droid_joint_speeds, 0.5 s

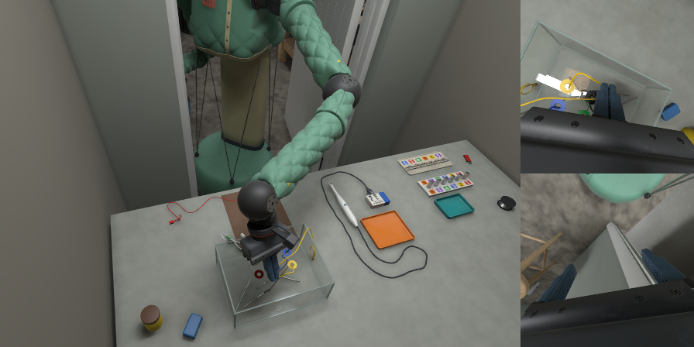R joints -34 4 -11 143 1 -100 1, 306 -158 674, 13 10 -99, -18 98 8, 110. L joints 73 44 -70 58 51 -80 -111, 1023 606 920, 25 36 -90, 82 -57 0, 1. Torso joints 673. Camera 1409 684 1678, -65 -23 -72, -39 92 6

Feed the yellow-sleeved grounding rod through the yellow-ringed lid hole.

[0.00, 0.00, 0.00, 0.00, 0.00, 0.00, 0.00, 0.00, 0.00, 0.00, 0.00, 0.00, 0.00, 0.00, 0.00, 0.97, 0.000]
